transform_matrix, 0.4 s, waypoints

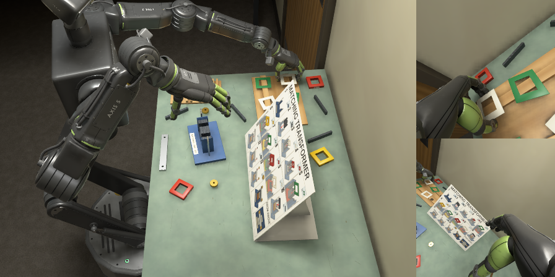R 287 -401 499, 0 0 -100, 100 0 0, 96, tips 15 -12 123, 21 106 124, 4 106 125, -13 107 122, -28 104 102. L 718 116 32, 2 -1 -100, -98 18 -2, 57, tips 15 -11 125, 24 -83 125, 7 -83 125, -10 -40 63, -21 -39 56. Base. Camera 200 -1097 1234, 9 64 -77, 97 -22 -6
right matrix: 0.000 1.000 -0.001 0.287 1.000 0.000 0.002 -0.401 0.002 -0.001 -1.000 0.499; gripper: 0.096; thumb: 0.015 -0.012 0.123; index: 0.021 0.106 0.124; middle: 0.004 0.106 0.125; ring: -0.013 0.107 0.122; little: -0.028 0.104 0.102
left matrix: -0.184 -0.983 0.023 0.718 -0.983 0.184 -0.006 0.116 0.001 -0.023 -1.000 0.032; gripper: 0.057; thumb: 0.015 -0.011 0.125; index: 0.024 -0.083 0.125; middle: 0.007 -0.083 0.125; ring: -0.010 -0.040 0.063; little: -0.021 -0.039 0.056
base: 0.000 0.000 0.000

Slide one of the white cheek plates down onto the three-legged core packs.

right matrix: 0.000 1.000 0.000 0.287 1.000 0.000 0.001 -0.400 0.001 0.000 -1.000 0.499
left matrix: -0.183 -0.983 0.027 0.718 -0.983 0.183 -0.005 0.116 0.000 -0.028 -1.000 0.055; gripper: 0.043; thumb: 0.015 -0.015 0.124; index: 0.024 -0.080 0.125; middle: 0.007 -0.082 0.125; ring: -0.010 -0.040 0.061; little: -0.021 -0.041 0.054
base: -0.001 0.000 0.000
